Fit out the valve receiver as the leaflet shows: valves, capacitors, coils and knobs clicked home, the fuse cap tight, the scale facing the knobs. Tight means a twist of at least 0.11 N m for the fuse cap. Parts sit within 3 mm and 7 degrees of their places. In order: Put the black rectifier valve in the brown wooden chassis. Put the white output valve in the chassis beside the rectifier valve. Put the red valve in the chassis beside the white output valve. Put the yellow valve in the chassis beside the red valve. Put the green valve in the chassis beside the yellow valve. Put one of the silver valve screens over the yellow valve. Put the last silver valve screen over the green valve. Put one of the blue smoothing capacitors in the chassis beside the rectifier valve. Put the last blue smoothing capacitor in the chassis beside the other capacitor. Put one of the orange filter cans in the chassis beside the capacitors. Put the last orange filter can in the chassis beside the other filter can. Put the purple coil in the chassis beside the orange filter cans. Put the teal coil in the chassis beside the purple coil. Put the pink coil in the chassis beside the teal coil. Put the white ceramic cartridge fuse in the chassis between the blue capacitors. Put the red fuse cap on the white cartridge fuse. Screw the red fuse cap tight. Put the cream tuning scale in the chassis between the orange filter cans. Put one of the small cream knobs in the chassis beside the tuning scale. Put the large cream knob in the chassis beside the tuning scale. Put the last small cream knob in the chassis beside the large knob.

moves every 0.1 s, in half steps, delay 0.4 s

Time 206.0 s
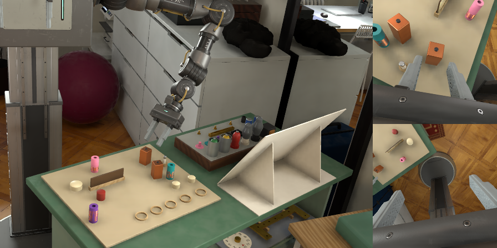C527 R404609574500600500406500465110e344540559 L496714619463575445417500556042e542614694

L495488493533500480500e508498404
L497488492533500480500
L495488493533500480500
L498488494531500480500
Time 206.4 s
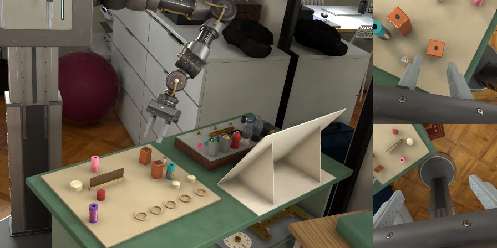C527 R404609574500600500406500465110e344540559 L495711619476590463417500556042e544613684

L496488495527500482500
L497492497522500486500
L497494497518500490500
L498496501513500493500
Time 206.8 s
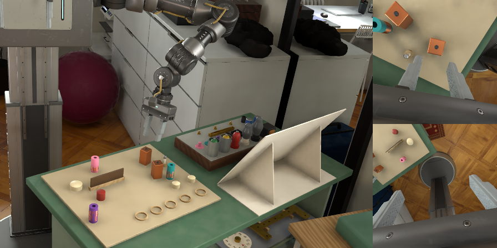C527 R404609574500600500406500465110e344540559 L495708618489598484417500556042e544612663

L498496501507500495500
hold
hold
hold
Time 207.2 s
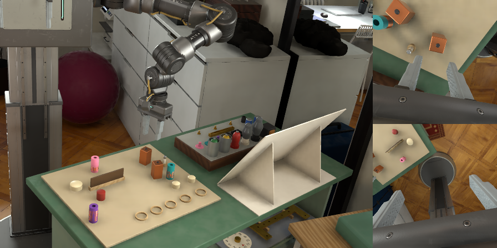C527 R404609574500600500406500465110e344540559 L494707617498600498417500556042e541611649

L497508499
L496518495
L491532486500498500500
L486542478500496500500
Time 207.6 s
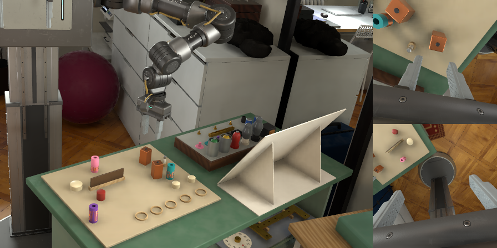C527 R404609574500600500406500465110e344540559 L494706617500600500417500556042e541611647

L484548480500496500500
L489548487e484526474
L496544495e489524487
L499540498
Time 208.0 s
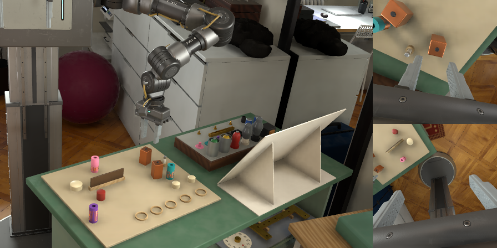C527 R404609574500600500406500465110e344540559 L493712615500600500416500555042e539615643

L500528500
L500518500
hold
hold
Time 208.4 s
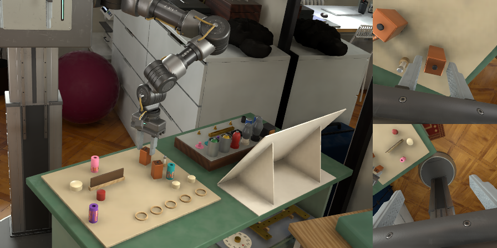C527 R404609574500600500406500465110e344540559 L491722613500600500416500554042e537620640

hold
L501500502500498500460
L501500502500498500460
L500500500500500500460
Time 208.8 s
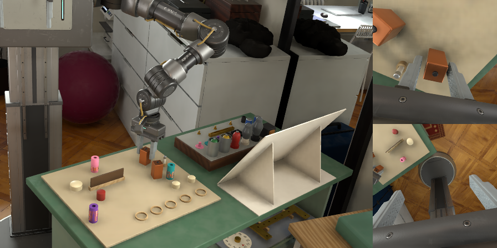C527 R404609574500600500406500465110e344540559 L491724613500600500416500554042e536622640

L500500500500500500464
hold
hold
L500496500
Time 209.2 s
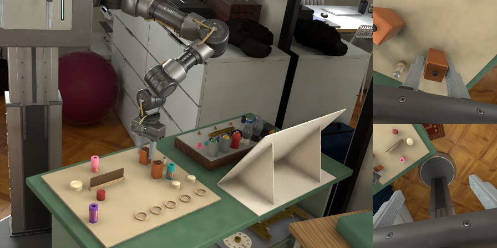C527 R404609574500600500406500465110e344540559 L491724613500600500415500553029e536622640

L500492500
L498482501
L498468501
L497460499
L500458500
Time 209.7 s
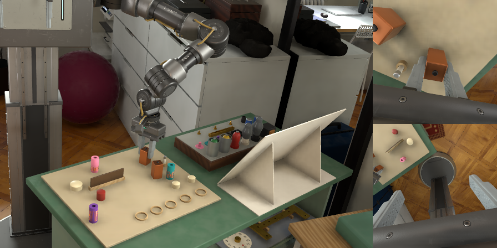C527 R404609574500600500406500465110e344540559 L491723613500600500415500553029e537622640

L500464500
L500474500
L499486498
hold
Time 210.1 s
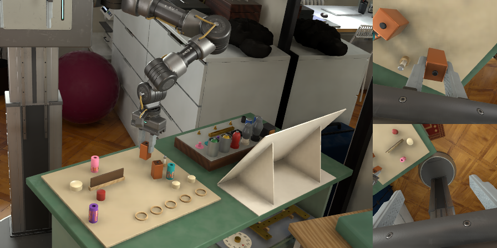C527 R404609574500600500406500465110e344540559 L491716613500600500415500553029e538617641

hold
hold
L504490505
L512478511
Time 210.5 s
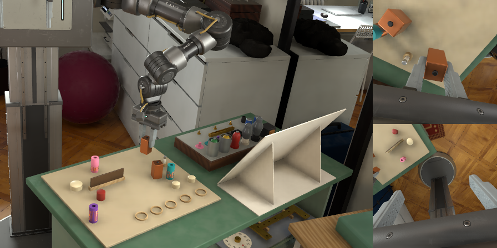C527 R404609574500600500406500465110e344540559 L491713613500600500415500553029e538615641

L533470522500492500500
L555470536500482500500
L572474549502472499500
L583478555500464500500e522472611
L584486557500460500500e517476613
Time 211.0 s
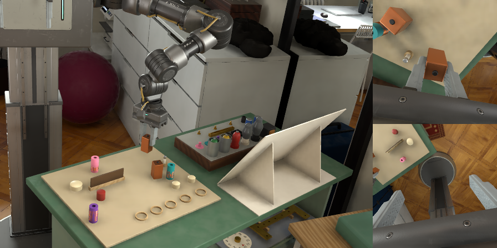C527 R404609574500600500406500465110e344540559 L493710614500600500415500553029e540613645

L586488556499460498500e507484610
L583492555501462497500e502488601
L585492555502460499500
L583494555500460500500
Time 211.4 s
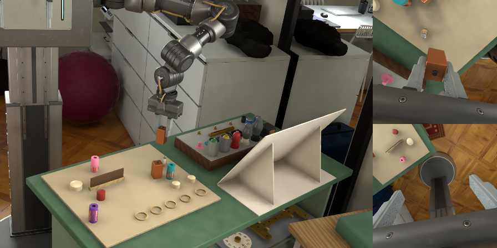C527 R404609574500600500406500465110e344540559 L508705623499600500406500534029e545607667

L586496556500460500500
L586498556499460498500
L585498555499462498500
L583498555500462500500
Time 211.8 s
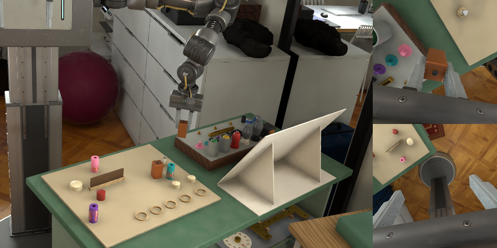C527 R404609574500600500406500465110e344540559 L525703634500600500400500507029e544605687

L585498555500460500500
L585498555502460499500
L583500555501460497500
L583500555501462497500
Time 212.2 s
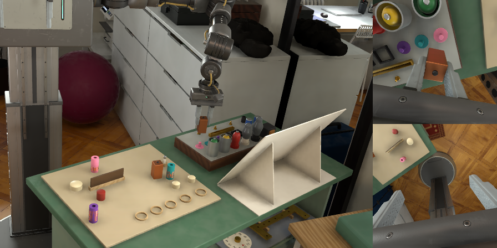C527 R404609574500600500406500465110e344540559 L543703646500600500402500479029e542604701

L583500555499462498500e494504513
L572504549500470500500e497506503
L560510538500480500500
L538522525501490497500
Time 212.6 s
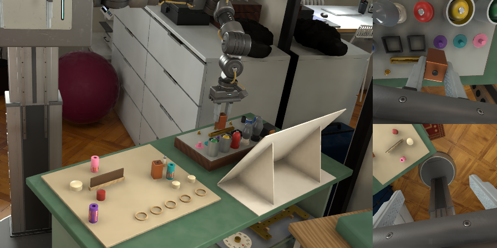C527 R404609574500600500406500465110e344540559 L561703657500600500412500453029e540603706

L519534512501496497500
L506534504
L502524499
L498512501
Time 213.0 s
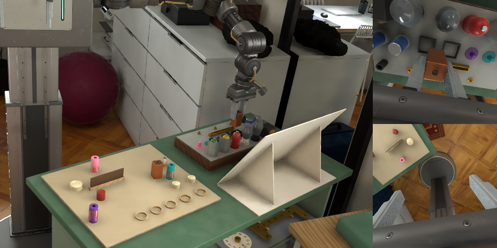C527 R404609574500600500406500465110e344540559 L575704666499600500423499437029e540604705

L498504501
hold
hold
hold
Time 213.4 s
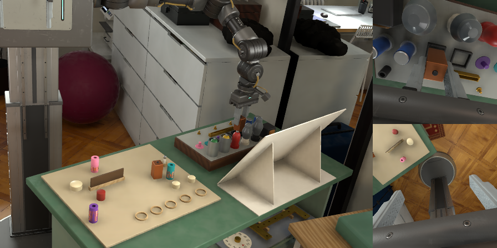C527 R404609574500600500406500465110e344540559 L576711667500600500423500436029e541605703

L500502500
L500504500
L500508500
L500510500
hold
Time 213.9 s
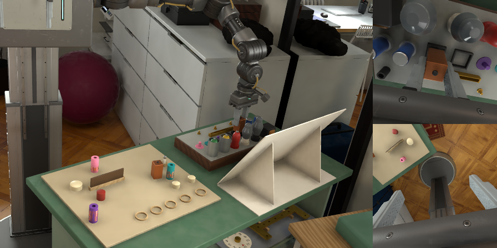C527 R404609574500600500406500465110e344540559 L576711667500600500423500436029e541605703

hold
hold
L499506498
L500514500500500500514
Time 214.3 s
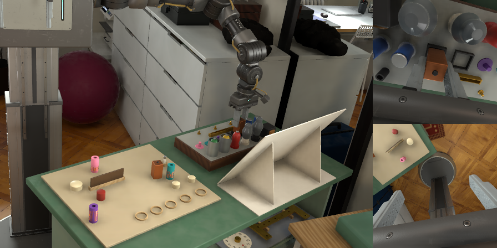C527 R404609574500600500406500465110e344540559 L576713667500600500423500436029e541606702

L500512500500500500512
hold
hold
L498498501
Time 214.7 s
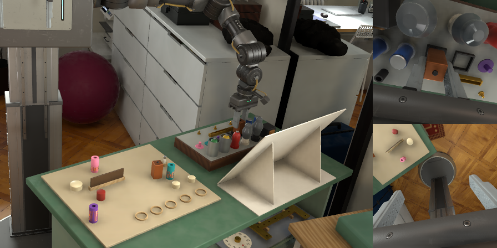C527 R404609574500600500406500465110e344540559 L576714667500600500423500436030e542606701

L498486501
L498472501
L497452499
L493440492
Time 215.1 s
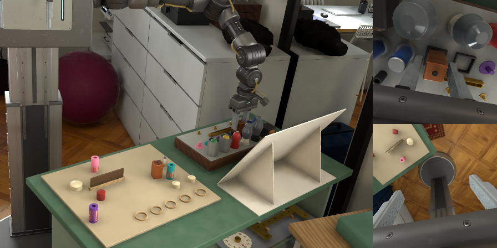C527 R404609574500600500406500465110e344540559 L576715667500600500423500436041e542606700

L480444480500496500500
L464458464500490500505
L446478445500478500500
L433492430501468502500
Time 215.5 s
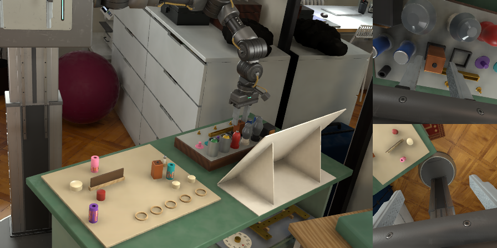C527 R404609574500600500406500465110e344540559 L576706666500600500423500436041e540604705

L424500423501462502500
L424500425500460500500
L424500423500460500500
L424498423500460500500
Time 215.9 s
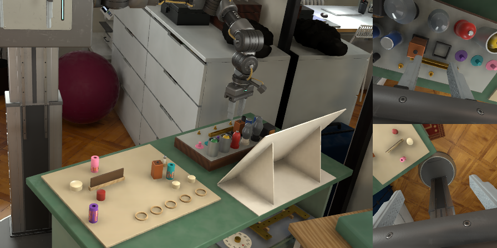C527 R404609574500600500406500465110e344540559 L566701656500600500433500426046e540604705

Re500500500 L424500423500460500500e514498433
L424500423500460500500e512496428
L423498421498458501500e512496419
L422500424501460502500
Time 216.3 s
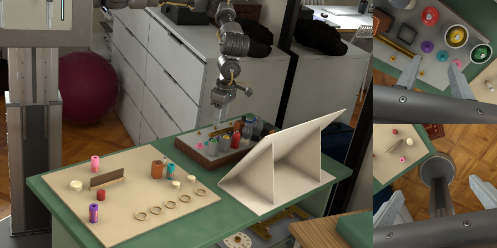C527 R404609574500600500406500465110e344540559 L550701641501600500456500410046e543605695

L424498423500460500500
L424500423500460500500
L424502425498460501500
L424502423498460501500
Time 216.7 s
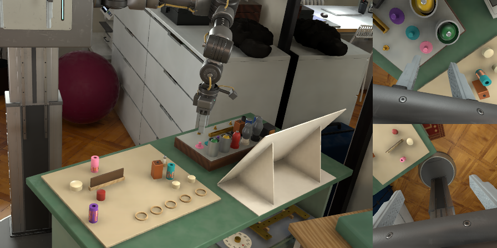C527 R404609574500600500406500465110e344540559 L535701625500600500483500402046e545604679

L424506423500460500500
L424510425500460500500
L428520430500466500500e469516401
L438528439500474500500e467520414
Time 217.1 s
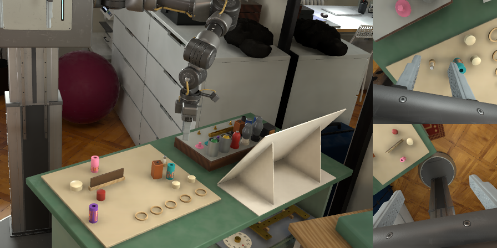C527 R404609574500600500406500465110e344540559 L519701610500600500511500401046e544606659

L460538459500484500500e475524443
L477544478e485526469
L493538492
L497526499
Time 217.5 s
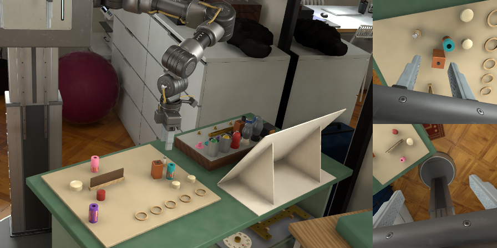C527 R404609574500600500406500465110e344540559 L504705596501600500534500406046e538609639

L500514500
hold
hold
hold
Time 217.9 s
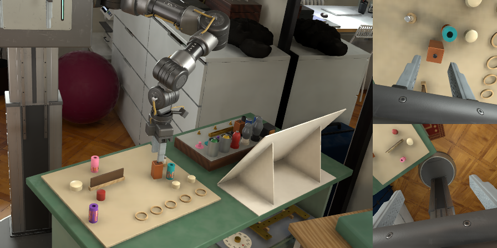C527 R404609574500600500406500465110e344540559 L501712593500600500537500407046e535614634

hold
L501506502498498501500
L503516501500496500500
L503528503500492500500
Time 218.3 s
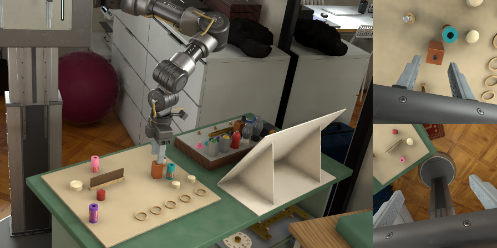C527 R404609574500600500406500465110e344540559 L501713593500600500537500407046e535614634

L503536503500492500500
L503540503500494500500
L500536500
L501524502
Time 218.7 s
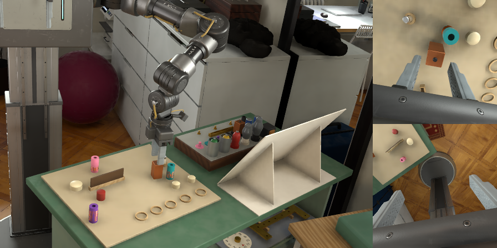C527 R404609574500600500406500465110e344540559 L502716593500600500540500408046e535616634

L500514500
hold
hold
hold
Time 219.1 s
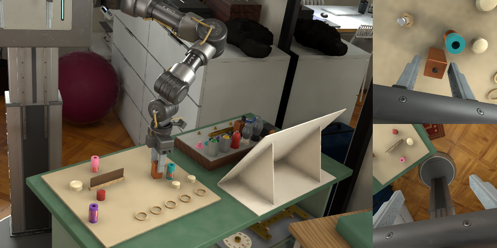C527 R404609574500600500406500465110e344540559 L502723593500600500542500409046e534621634

L500500500500500500460
L500500500500500500460
L498500501500500500460
L498498501500500500460
L498500501500500500470
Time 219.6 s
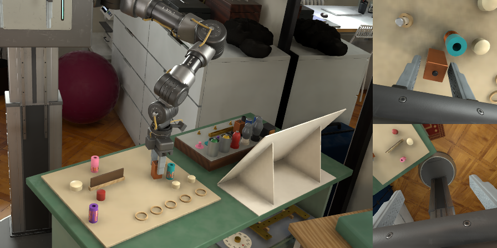C527 R404609574500600500406500465110e344540559 L502724593500600500542500409046e534621634

L500500500
L500496500
L500490500
L500476500
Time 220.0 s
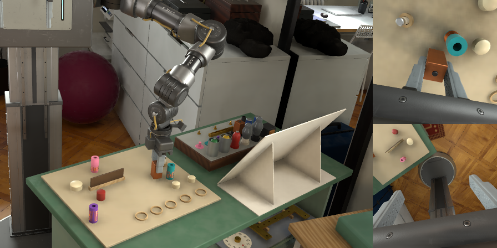C527 R404609574500600500406500465110e344540559 L502724593500600500542500409029e534621634

L500462500
L500452500
L500450500
L498458501
L499470498
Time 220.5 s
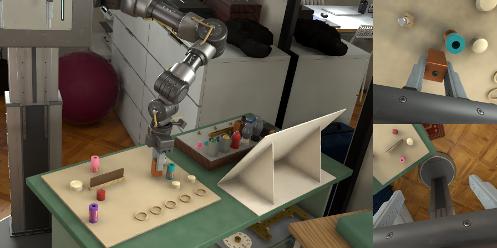C527 R404609574500600500406500465110e344540559 L502720593500600500542500409029e535619635

L500484500
L500492500
hold
hold
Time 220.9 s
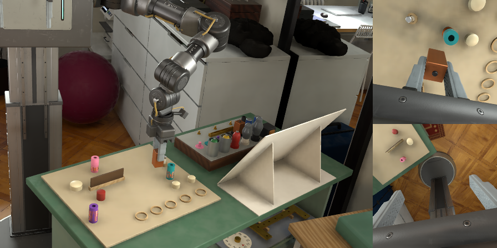C527 R404609574500600500406500465110e344540559 L502711593500600500542500409029e536614636

hold
L501490502e503488501
L504478505e507478508
L517462517
L531452534500498500500
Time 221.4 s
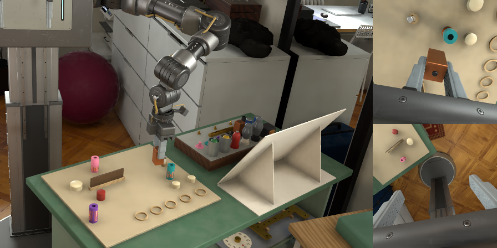C527 R404609574500600500406500465110e344540559 L502710593500600500542500409029e536614636

L551454554500494500500
L565462568500492500500
L574474576500490500500
L574482578500490500500
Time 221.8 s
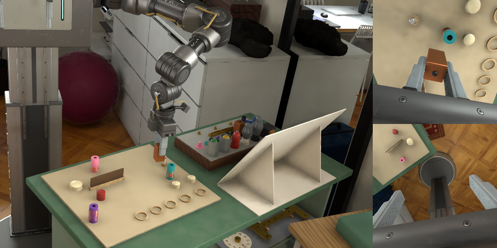C527 R404609574500600500406500465110e344540559 L504705595500600500542500409029e539609641

L575488579500490500500
L575492579502490499500
L575496579502490499500
L577498579500490500500
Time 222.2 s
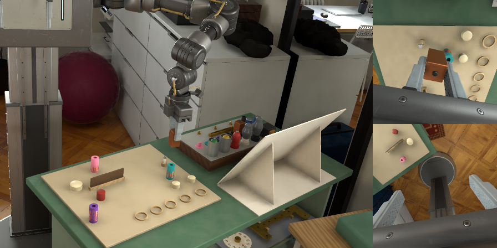C527 R404609574500600500406500465110e344540559 L518698609500600500547500412029e544605661

L577498579500490500500
L578500581500490500500
L575502579500490500500
L575504579500490500500
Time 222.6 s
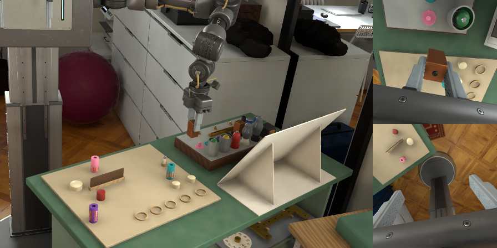C527 R404609574500600500406500465110e344540559 L533697625500600500553500415029e545604682

L574508578502490499500
L570514573501492497500
L563526565499494498500
L550538550499496498500
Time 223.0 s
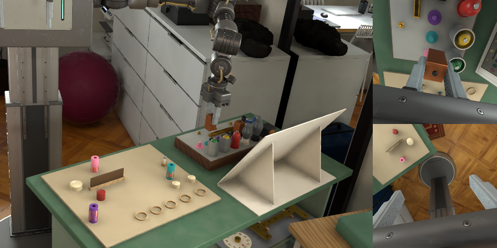C527 R404609574500600500406500465110e344540559 L549697641499600500559500419029e542604698

L530546530
L514548514
L503538503
L498526501
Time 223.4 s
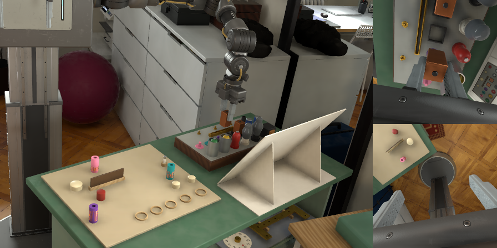C527 R404609574500600500406500465110e344540559 L563701655500600500563500423029e541604704

hold
hold
hold
L500500500
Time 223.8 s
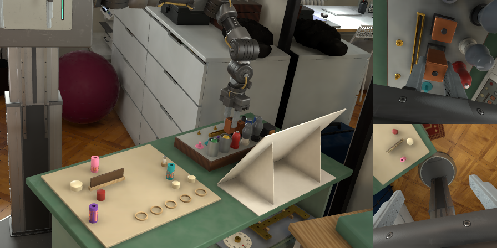C527 R404609574500600500406500465110e344540559 L566710658500600500564500423029e541605702

hold
hold
L499502498
L499506498
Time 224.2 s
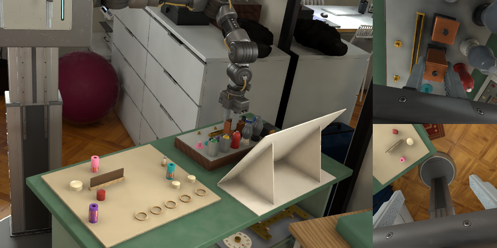C527 R404609574500600500406500465110e344540559 L566711658500600500564500423029e541605702

L500510500
L500510500
hold
hold
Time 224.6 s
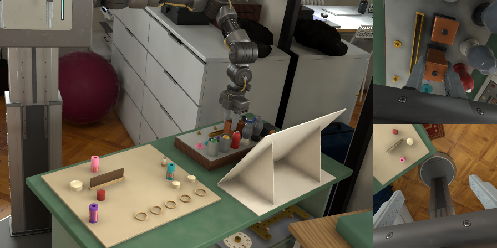C527 R404609574500600500406500465110e344540559 L566712658500600500564500423029e541605701

hold
L498506501
L498512501500498500515
L498512501500500500512
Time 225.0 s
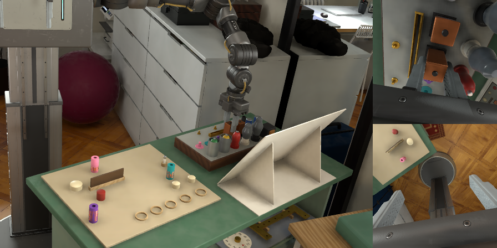C527 R404609574500600500406500465110e344540559 L566713658500600500564500423029e542606700

L500504500500500500500
L500500500
L500496500
L500486500
L499472498
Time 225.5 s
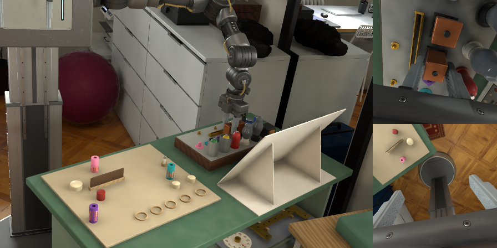C527 R404609574500600500406500465110e344540559 L566715658500600500564500423041e542606699

L494450496
L487434488
L474436469
L458450449
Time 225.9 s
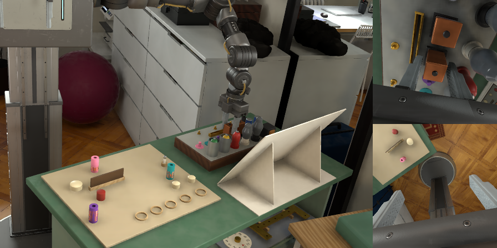C527 R404609574500600500406500465110e344540559 L566713658500600500564500423041e542605701

L442472427
L433488413
L427498407
L426500405
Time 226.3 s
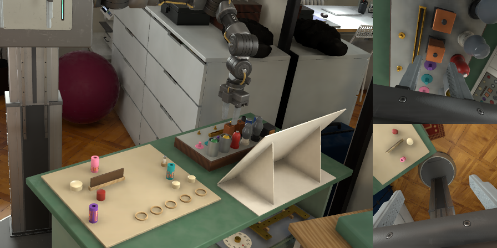C527 R404609574500600500406500465110e344540559 L562701654501600500564499423041e541604703

L422500407
L422498407e511502405
L425500408e505502401
L427498407
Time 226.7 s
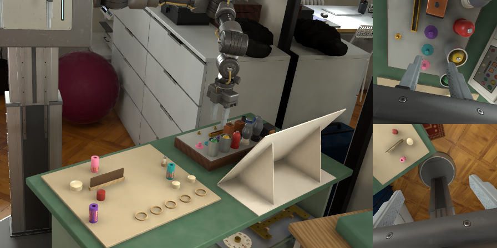C527 R404609574500600500406500465110e344540559 L549699637500600500564500423041e544605690

L424500406
L425500408
L424500406e479494382
L425500408e472492385
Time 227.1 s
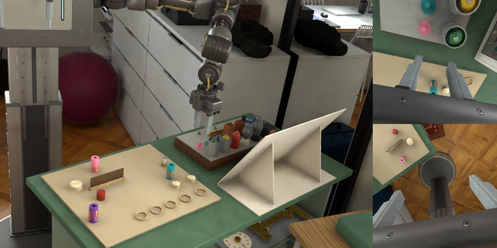C527 R404609574500600500406500465110e344540559 L533699618500600500564500423041e545607670

L427498407e464488386
L422498407e455486385
L424500406e448488389
L424498406
